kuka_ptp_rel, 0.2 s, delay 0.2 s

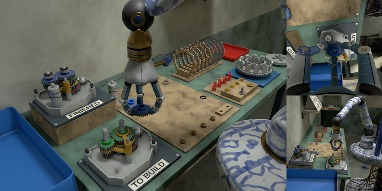R joints -20 18 39 111 -14 56 -96, 308 324 141, 1 0 -100, -95 31 -1, 43, tips 0 -28 146, 26 16 146, -26 15 146. Torso joints 499. Base. Camera -231 552 528, 79 -34 -51, -42 -91 -3

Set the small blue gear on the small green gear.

PTP_REL {A1 -7.49, A2 5.01, A3 -2.47, A4 -8.26, A5 -1.72, A6 3.47, A7 14.02}
GRIP(28.5)
